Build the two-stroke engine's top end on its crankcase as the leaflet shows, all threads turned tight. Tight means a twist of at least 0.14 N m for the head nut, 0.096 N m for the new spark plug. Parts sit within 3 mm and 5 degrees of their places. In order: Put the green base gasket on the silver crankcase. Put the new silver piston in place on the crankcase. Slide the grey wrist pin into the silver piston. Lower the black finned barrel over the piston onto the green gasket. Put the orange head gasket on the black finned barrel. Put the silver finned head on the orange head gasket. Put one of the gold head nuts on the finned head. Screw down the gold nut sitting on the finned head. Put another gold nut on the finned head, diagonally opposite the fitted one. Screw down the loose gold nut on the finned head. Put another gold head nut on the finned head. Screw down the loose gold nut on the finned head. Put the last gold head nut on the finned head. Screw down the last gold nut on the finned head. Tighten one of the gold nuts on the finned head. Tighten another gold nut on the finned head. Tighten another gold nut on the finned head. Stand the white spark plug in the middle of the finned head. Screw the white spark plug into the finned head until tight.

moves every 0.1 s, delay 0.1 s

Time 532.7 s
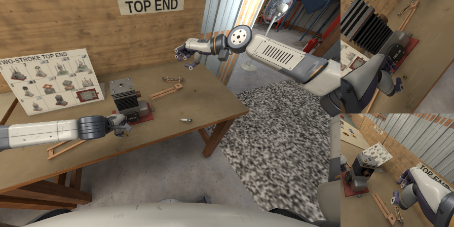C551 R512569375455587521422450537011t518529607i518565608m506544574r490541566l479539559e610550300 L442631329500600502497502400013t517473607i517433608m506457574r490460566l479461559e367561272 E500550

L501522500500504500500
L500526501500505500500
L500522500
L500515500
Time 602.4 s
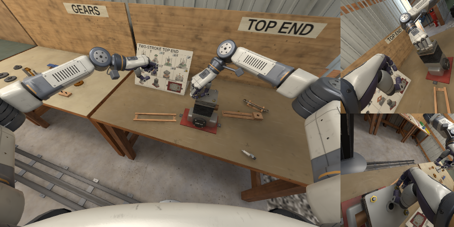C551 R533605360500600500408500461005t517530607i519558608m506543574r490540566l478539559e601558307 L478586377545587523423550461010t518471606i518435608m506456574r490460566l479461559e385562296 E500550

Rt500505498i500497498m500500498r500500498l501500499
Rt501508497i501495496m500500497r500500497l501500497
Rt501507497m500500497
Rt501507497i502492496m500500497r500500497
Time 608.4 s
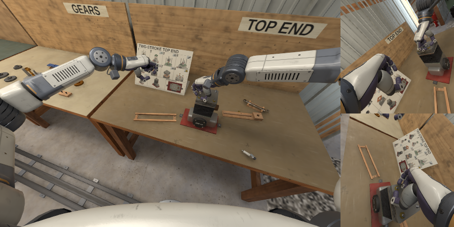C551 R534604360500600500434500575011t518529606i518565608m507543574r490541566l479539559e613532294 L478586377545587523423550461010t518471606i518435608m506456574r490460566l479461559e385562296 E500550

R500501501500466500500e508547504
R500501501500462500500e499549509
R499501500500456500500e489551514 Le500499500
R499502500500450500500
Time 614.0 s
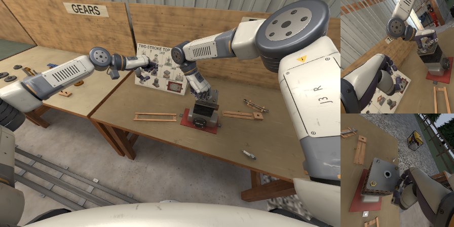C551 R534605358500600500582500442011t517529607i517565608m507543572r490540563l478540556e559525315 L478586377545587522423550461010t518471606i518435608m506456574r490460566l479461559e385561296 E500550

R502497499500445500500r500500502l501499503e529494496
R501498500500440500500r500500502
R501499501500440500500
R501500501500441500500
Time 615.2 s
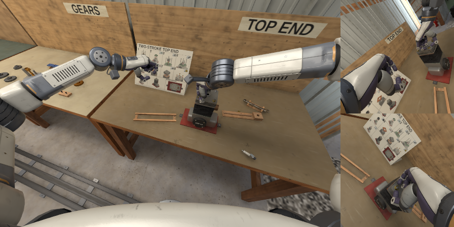C551 R534604359501600500475501597011t517529607i517565608m507543574r490540566l479539559e608526296 L478586377545587523423550461010t518471606i518435608m506456574r490460566l479461559e385561296 E500550

R500501502500464501500
R500500502500466500500
R500500502500467500500e511522498
R499500502500467500500e512537501
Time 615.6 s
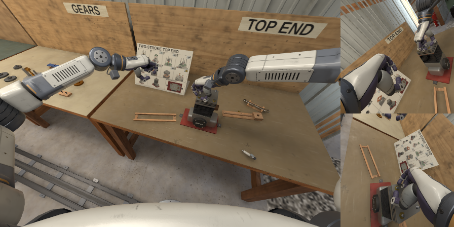C551 R534604360501600500432500573011t517529607i517565608m507543574r490540566l479539559e613530294 L478586377545587523423550461010t518471606i518435608m506456574r490460566l479461559e385561296 E500550

R500501501500467501500e510546503
R500501501500464500500e503548506
R500501500500459500500e493551513
R499502500500452500500e481545519
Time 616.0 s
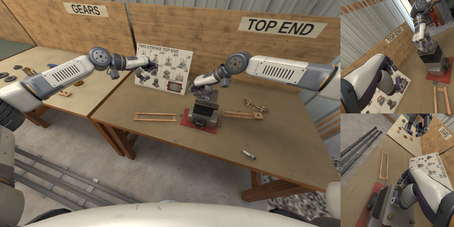C551 R534604360501600500405501530011t517529607i517565608m507543574r490540566l479539559e614549297 L478585377544587522423550461010t518471606i518435608m506456574r490460566l479461559e385561296 E500550

R498502500500447500500
R498502500501445500500t500505500i501495500
R498501500500461501500
R499500500500483500500i501495500
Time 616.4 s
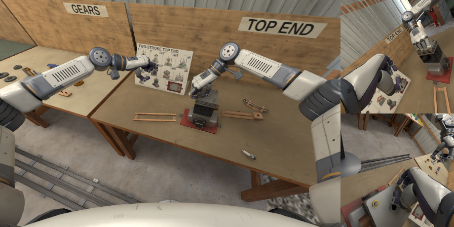C551 R534605360499600500407499463006t517532607i518562608m507543574r490540566l479539559e602559306 L478586377545587522423550461010t518471606i518435608m506456574r490460566l479461559e385561296 E500550

Rt500499500i500495500
Rt500497500i500495500
Ri500495500
Rt500501499i500498499
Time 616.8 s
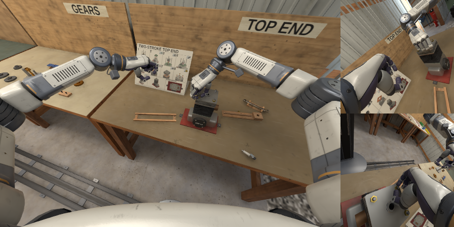C551 R534605360500600500408500461006t517530607i518557609m507543574r490540566l479539559e601558307 L478586377545587523423550461010t518471606i518435608m506456574r490460566l479461559e385561296 E500550

Rt501505498i501496497m500500498r500500498l500500499
Rt501508497i502494496m500500497r500500497l501500497
Ri501494496m500500497
Rt500507497i501492496m500500497r500500497l501501497
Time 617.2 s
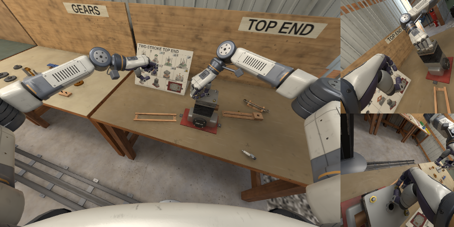C551 R534605360500600500408500461002t518533606i519557608m507544572r490540563l479539557e601558307 L478586377545587522423550461010t518471606i518435608m506456574r490460566l479461559e385561296 E500550

Rm500500497r500500497l501500498
R500500500m500500497l500500498
Ri502491495m500500497r500500497l500500498
Rm500500497l500500498
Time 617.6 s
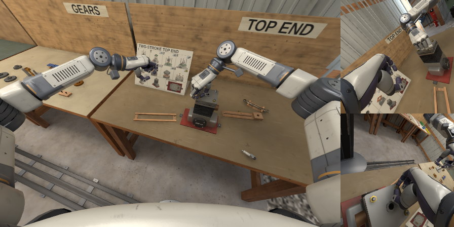C551 R534605360500600500408500461002t518534606i518557608m507544568r490540560l479539554e601558307 L478586377545587522423550461010t518471606i518435608m506456574r490460566l479461559e385561296 E500550

hold
Rm500500497r500501498l500501498
hold
R501501500500510500500
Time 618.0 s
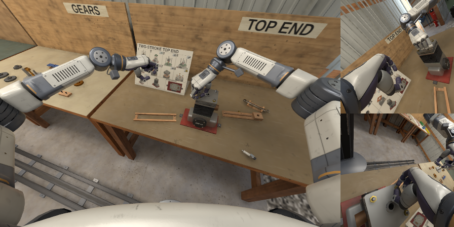C551 R534605360500600500408500461002t518534606i519557608m507544565r490541558l479540552e601558307 L478586377545587522423550461010t518471606i518435608m506456574r490460566l479461559e385561296 E500550

R501501500500532500500m500501498r500501499l500501499e527495481
R502501500500549500500
R502501500500553500500e533484474 Le500501500
R502501500500550500500r499501499l500501500
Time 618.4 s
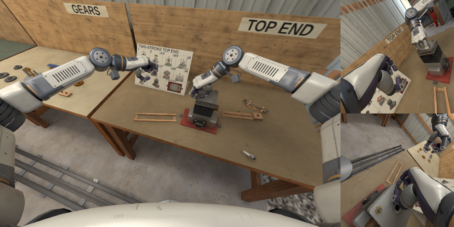C551 R534605360501600500401501517002t517534606i519557608m507545563r490542557l478541551e612555299 L478586377545587522423550461010t518471606i518435608m506456574r490460566l479461559e385562296 E500550

R501501499501545500500e518480483
R501501499501542500500
R501501498500541500500
R501501498500542500500e501500499
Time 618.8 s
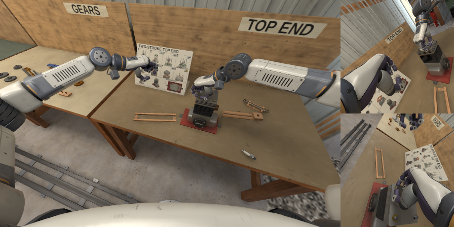C551 R534605360500600500429500570002t517534606i519558608m507545563r490542556l478542551e617548293 L478586377545587522423550461010t518471606i518435608m506456574r490460566l479461559e385562296 E500550

R500501498500543500500
R500501498500546500500
R500501498500551499500e480497519
R500501498500556499500
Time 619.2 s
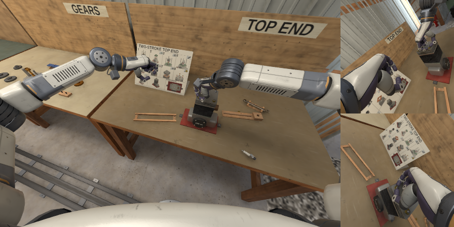C551 R535605360499600500476500597002t517534606i519558609m507545563r490542556l478542551e615549295 L478586377545587522423550461010t518471606i518435608m506456574r490460566l479461559e385562296 E500550

R499501498500558499500e460496531
R499501498499560499500
R499501498499561499500e450501531
R498501498499560498500e446484527
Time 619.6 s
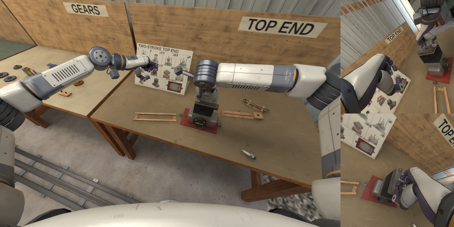C551 R535605359498600500563501577002t517534606i519558609m507545563r490542556l478542551e597548309 L478586377545587522423550461010t518471606i518435608m506456574r490460566l479461559e385561296 E500550

R498502498499560498500e445466521
R498501498499560499500e443459515
R498501499498561499500e445463509
R498501500499559500500e453479507
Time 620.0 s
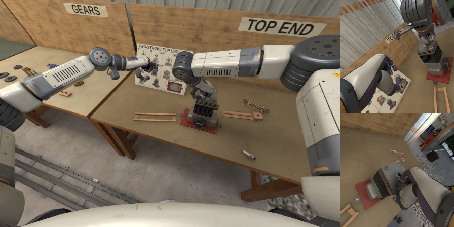C551 R535605359500600501599500515002t517534606i519558609m507545563r490542556l478542551e581538315 L478586377545587522423550461010t518471606i518435608m506456574r490460566l479461559e385562296 E500550

R498500500499547500500t502505498r500501499
R498500500499533500500
R498501500499527500500e483498502
R498501499499526501500e471474496
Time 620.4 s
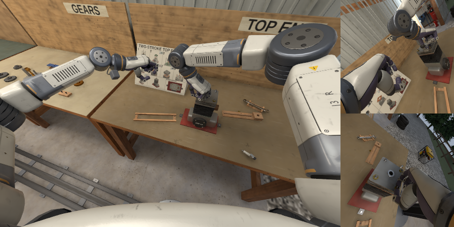C551 R534605358501600500590500456002t517534606i519558609m507545563r490543556l478542551e568534317 L478586377544587522423550461010t518471606i518435608m506456574r490460566l479461559e385562296 E500550

R499500500500521501500t501503499i500495497e468469494
R499500501500512501500t500501500i499500500
Rt500498500i500502500
Rt500496500i500504500
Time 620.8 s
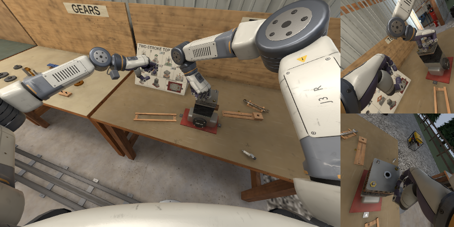C551 R534605359501600501577500436003t517534606i519558609m507545563r490543556l478542551e558525315 L478586377545587522423550461010t518471606i518435608m506456574r490460566l479461559e386562296 E500550

Rt500493500i499508499m500499502r500499502l500499501
Rt501496500i499509499m500499506r500498504l501498503
Rt501499500i498509499m500498507r500497505l501498506
R502499498i497507500m500499507r500499506l500499504
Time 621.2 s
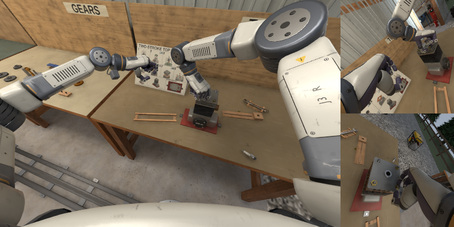C551 R534606359500600500577500436010t517528606i519563607m507543568r490541559l478540554e558525315 L478586377545587522423550461010t518471606i518435608m506456574r490460566l479461559e386561295 E500550

R503498497499490500500i497507500m499500506l500500502
R504496496499469500500r500501503l500500502e514493497
R503496497500452501500i498504500r500500502e528493496
R502498500500445501500i500498500r500500502e535496495
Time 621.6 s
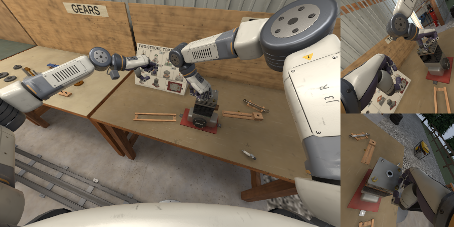C551 R534605358500600500595500468013t518529606i517570607m506543574r490541564l478540558e563524315 L478586377545587523423550461010t518471606i518435608m506456574r490460566l479461559e385562296 E500550

R501500502500443501500i501496500l501500501
R501500502500443500500i501496500r500499501
R501499501500445500500l501500501e532483485
R501500499500445500500l500499501e541494485
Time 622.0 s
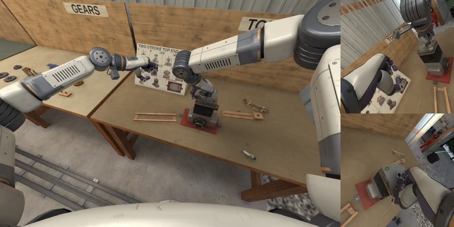C551 R535605359500600500593500538011t518529606i518566607m506543574r490540566l479540558e573521311 L478586377545587522423550461010t518471606i518435608m506456574r490460566l479461559e385562296 E500550

R501500500500444500500
R501500501500444500500
R501500502500445501500e552515479
R501501502500444501500
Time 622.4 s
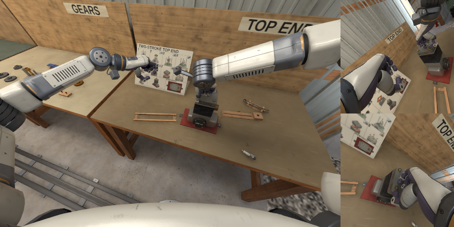C551 R534604359500600499529501596011t518529606i518566607m506543574r490540566l478539559e596521303 L478586377545587522423550461010t518471606i518435608m506456574r490460566l479461559e385562296 E500550

R501501502500447501500
R501500501501453501500
R500501501500458501500
R500502502500462500500
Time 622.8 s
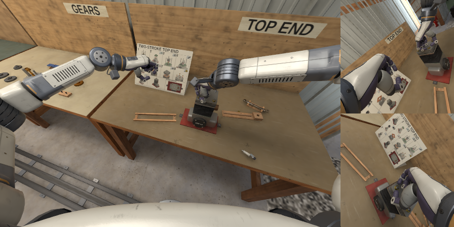C551 R534605359500600500461500592011t518529606i518566607m506543574r490540566l478539559e610527295 L478586377545587523423550461010t518471606i518435608m506456574r490460566l479461559e385562296 E500550

R500502503500465500500
R500502502500467500500e510523499
R500501502500471501500t500504500i500496500e511531500
R500501501500482501500
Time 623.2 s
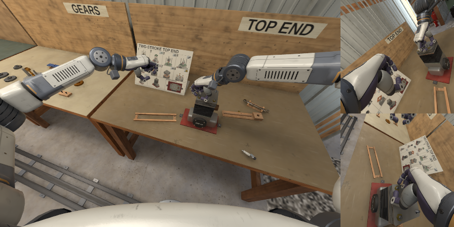C551 R534605360500600500424500565010t518530606i518565607m506543574r490540566l478539559e614534294 L478586377545587522423550461010t518471606i518435608m506456574r490460566l479461559e385562296 E500550

Ri500496500
Rt500502500i500495500
Rt500502500
Rt500497500i501495500
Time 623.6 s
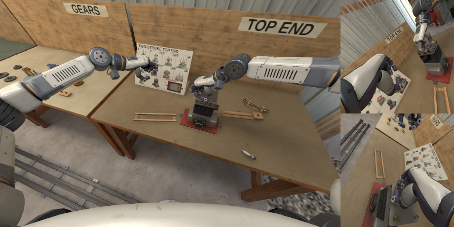C551 R534605360500600500420500560004t517533607i518560608m506543574r490540566l478539559e614536294 L478586377545587523423550461010t518471606i518435608m506456574r490460566l479461559e385562296 E500550

Ri500495500
Ri500495500
Rt500503499i500498499
Rt501507498i501497497m500501498r500501498l501501498
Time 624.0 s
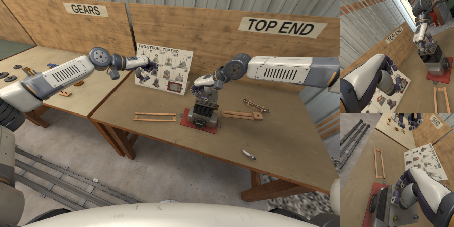C551 R534605360500600500420500560005t517530606i518557608m506543574r490540566l478539559e614536294 L478586377545587522423550461010t518471606i518435608m506456574r490460566l479461559e385562296 E500550

Rt501509496i501494495m500500497r500500497
Rt501507497i501494496m500500497r500500497l501501497
Rt500504499i501494497m500500497r500500497
Rt500502500i501496498m500500497r500500497l500500498
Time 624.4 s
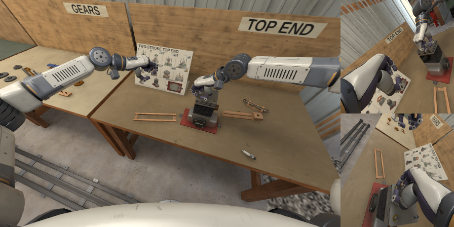C551 R534605360500600500420500560002t518534606i518558608m506543571r490540563l479540557e614536294 L478586377545587522423550461010t518471606i518435608m506456574r490460566l479461559e385562296 E500550

Rm500500497r500500497l500500498
Rm500500497r500500497l500500498
Rm500500497r500501498l500501498
hold
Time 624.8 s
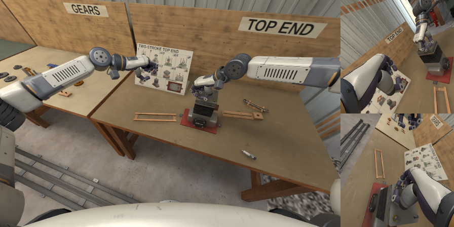C551 R534605360500600500420500561002t518533606i519558608m506544566r490540559l479540554e614536294 L478586377545587522423550461010t518471606i518435608m506456574r490460566l479461559e385562296 E500550

R501501499500509500500
R501501499500521500500t499502499m500501500r500501499
R501501499500530499500i501495498e499496500
R501502498500535499500t500504498i501494497m500501499r500501499l500500499e500511503
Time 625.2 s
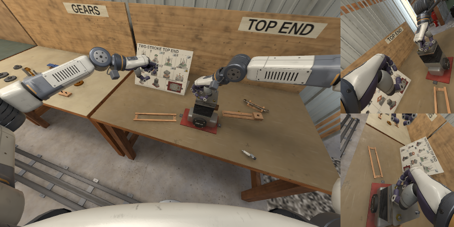C551 R535605360500600500437500578003t517534606i519558608m506544565r490541558l478541553e614533294 L478586377545587522423550461010t518471606i518435608m506456574r490460566l479461559e385562296 E500550

R501502499500541500500i501493497m500501498r500501498l500501498e499521507
R501502499500545500500t501505498i501492496
R501501498500550500500t500506497i501491495
R500501498500554499500t500506497r499501499
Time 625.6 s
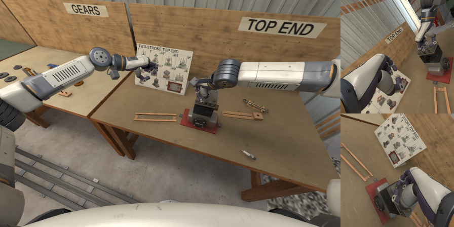C551 R535605360500600500485500599003t518534606i518558608m506545564r490542557l478542551e612539297 L478586377545587522423550461010t518471606i518435608m506456574r490460566l479461559e385562296 E500550

R500501498500555499500m500500499e461497528
R500501498500555499500i502492496e457495527
R499501498500555499500e454494525
R499501498500556499500
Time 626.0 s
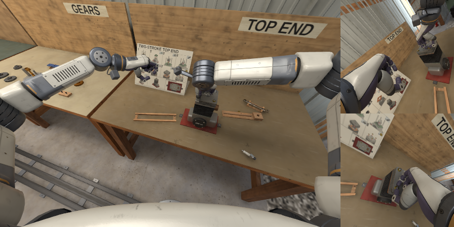C551 R535605359500600500565500576003t518534606i519558608m506545563r490543556l478542551e594537309 L478586377545587522423550461010t518471606i518435608m506456574r490460566l479461559e385562296 E500550

R498501499500555500500e457499518
R498501499499555500500e454485513
R498501499499555500500e453481510
R498500500499553499500e461490507
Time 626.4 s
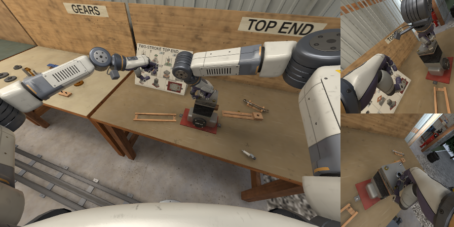C551 R534605359500600500600500508003t518534606i519558608m506545563r490543556l478542551e576533315 L478586377545587523423550461010t518471606i518435608m506456574r490460566l479461559e385562296 E500550

R498500500500541500500
R499500500500527500500
R499501500500520501500
R499501500499519500500t501505498e493505502
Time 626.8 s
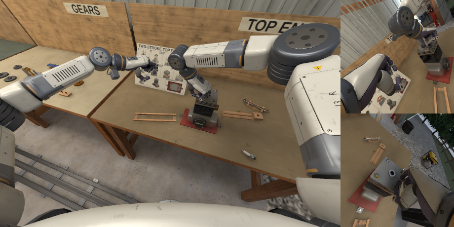C551 R534605358500600501594500466003t517534606i519558609m506545563r490543556l478542551e570534316 L478586377545587522423550461010t518471606i518435608m506456574r490460566l479461559e385561296 E500550

R499501500499518500500t501504498i500493496e489497501
R499501500499516500500t501503499i500495497e479479497
R499500500500511500500t500501499i500498499e482478496
Rt500499500i501501500
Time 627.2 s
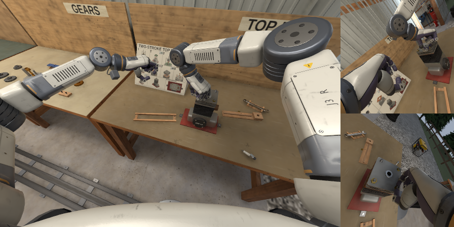C551 R534605358500600500583499445003t517534606i518558608m506545563r490543556l478542551e564531317 L478586377545587522423550461010t518471606i518435608m506456574r490460566l479461559e385562296 E500550

Rt500496501i500503500
R500501501t500494502i500505500
Rt500494500i499507499m500499505r500498503l501498503
Rt500498499m500498507r500498506l500499503
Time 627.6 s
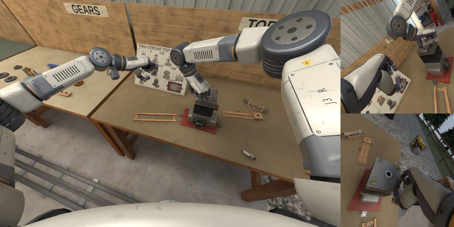C551 R534606359500600500582500443011t517528607i519563608m506545564r490542557l478542552e562529316 L478586377545587522423550461010t518471606i518435608m506456574r490460566l479461559e385562296 E500550

Rm500499508r500499504l501498505
Ri499500500m500500506r500500502l500499503
R500498500m500500504r500500502
R500496500m500500503l500500502
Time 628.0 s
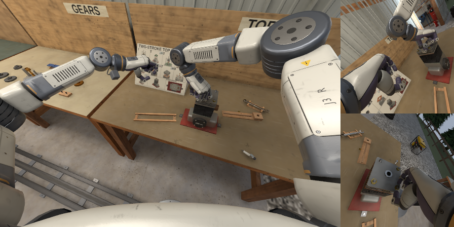C551 R534605359500600500582499443012t517528606i517566608m506544572r490541561l478540556e562529316 L478586377545587522423550461010t518471606i518435608m506456574r490460566l479461559e385562296 E500550

R500496500i500499500r500500502
Rr500500502l501500502
Rr500500502
Rr500500502l501500501
Rl500500501
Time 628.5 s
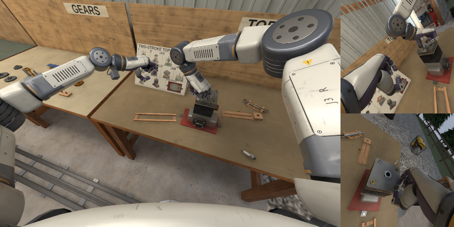C551 R534604359500600500582500443011t517528606i517565608m506543574r490541565l478539559e562529316 L478586377545587522423550461010t518471606i518435608m506456574r490460566l479461559e385562296 E500550

hold
Rr500499501
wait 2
R502498503500497500500t499489501i498512500
R505496507500493500500t499486502i498514501
R509492514500487499500t499488502
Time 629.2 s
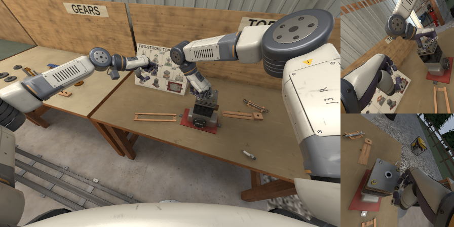C551 R535604360500600500585499447024t516520607i516575608m506543574r490540566l478539559e562528316 L478586377545587522423550461010t518471606i518435608m506456574r490460566l479461559e385562296 E500550

R513488520499482498500
R519486525499476497500e499490497
R525487526499472496500e510492496
R534490524500470496500e525494495
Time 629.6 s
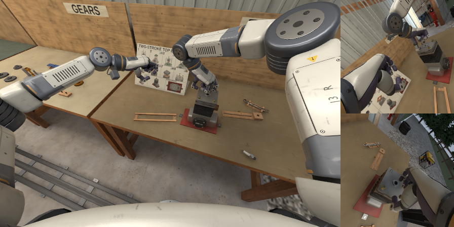C551 R542598369504600499597495476032t516514608i516579609m506543574r490540566l478539559e564525315 L478586377545587522423550461010t518471606i518435608m506456574r490460566l479461559e385562296 E500550

R542494520500470496500
R548497517501470496500
R550501514501470497500e551498485
R550505512501470497500e560511483
